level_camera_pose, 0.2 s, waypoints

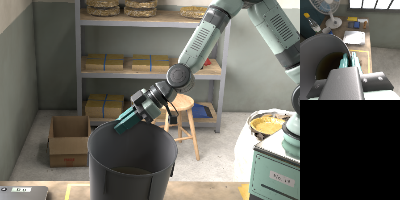R -68 578 1220, -77 62 -16, -29 -11 95, 14. Camera 865, 1 38 93, 100 -4 0
R483645555423562484471489595014

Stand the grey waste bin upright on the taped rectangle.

R474643550429563470452487587000
